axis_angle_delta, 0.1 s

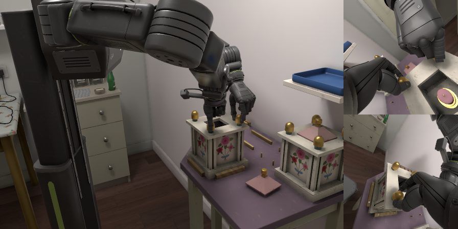R 395 -39 176, 0 0 -100, 7 100 0, 11, tips 12 22 104, 13 55 105, 5 38 53, -8 35 48, -18 34 43. L 488 6 175, 0 0 -100, -44 90 0, 6, tips 21 -27 103, 13 -54 105, 6 -38 52, -9 -35 48, -18 -34 43. Base. Camera 352 -877 555, -8 92 -37, 100 6 -6

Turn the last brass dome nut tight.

right position: 0.0 0.0 0.0; rotation: -0.68 0.05 -0.74 0.1; gripper: 0.0; thumb: 0.1 0.8 -0.2; index: 0.1 -0.9 -0.2; middle: 0.0 0.0 0.0; ring: 0.0 0.1 -0.1; little: 0.0 0.1 0.0
left position: 0.1 0.1 0.1; rotation: 0.00 0.01 -1.00 8.5; gripper: 0.0; thumb: -1.0 -2.8 -1.3; index: 0.6 3.1 -1.6; middle: 0.0 0.0 0.0; ring: 0.0 0.0 0.0; little: 0.0 -0.1 0.0
base: 0.0 0.0 0.0
